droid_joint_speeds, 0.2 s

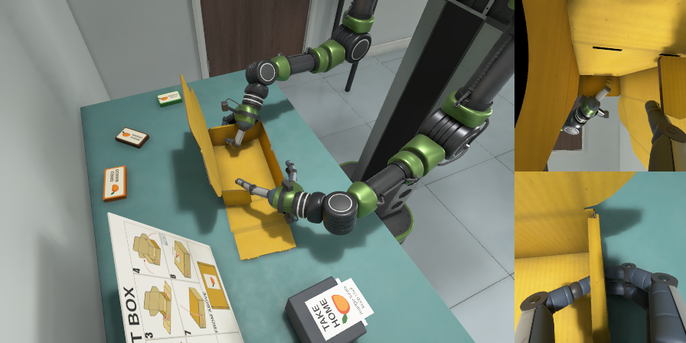R joints -7 -4 99 35 -57 84, 576 -131 17, 58 -10 -81, -17 -99 0, 5, tips 0 -10 127, 12 12 130, -12 12 130. L joints 10 1 84 79 -57 166, 533 78 67, 4 -94 -34, 100 1 8, 126, tips 0 75 145, 12 -74 146, -12 -74 146. Torso joints 615. Base. Camera 771 521 714, -27 -56 -78, -91 41 2

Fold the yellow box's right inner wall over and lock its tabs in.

[-0.01, 0.02, -0.05, -0.02, 0.02, 0.01, 1.00, 0.000, 0.000, 0.000, 0.000, 0.000, 0.000, 0.000, 0.000, 0.000, 0.00, 0.00, 0.00, 0.00, 0.00, 0.01, 0.00, 0.000, 0.000, 0.000, 0.000, 0.000, 0.000, 0.000, 0.000, 0.000, -0.002, 0.000, 0.000, 0.00]
